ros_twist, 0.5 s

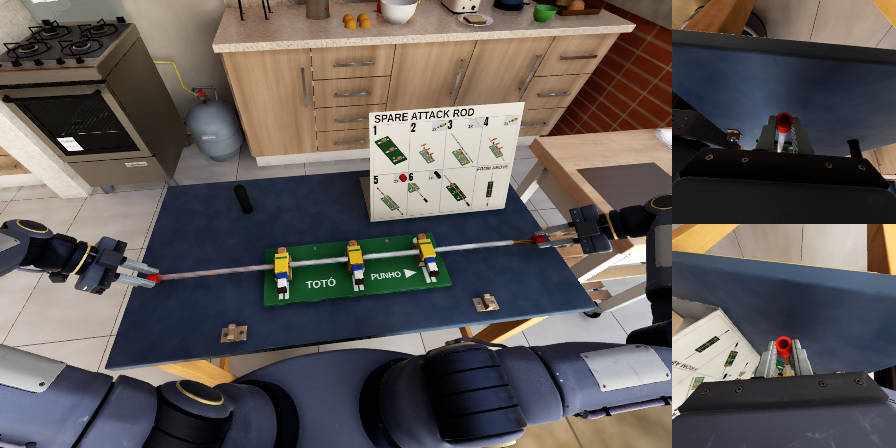R 373 -603 38, 31 61 -73, -93 2 -37, 21. L 390 395 38, -1 -61 -79, 100 -2 0, 21. Base. Camera 45 -10 638, 59 -8 -80, -13 -99 0

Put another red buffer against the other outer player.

right_twist: {linear: {x: 0.001, y: 0.015, z: 0.000}, angular: {x: 0.00, y: 0.00, z: 0.00}}
right_gripper: {position: 0.000}
left_twist: {linear: {x: 0.000, y: -0.015, z: 0.001}, angular: {x: 0.00, y: 0.00, z: 0.00}}
left_gripper: {position: 0.000}
cmd_vel: {linear: {x: 0.000, y: 0.000}, angular: {z: 0.000}}
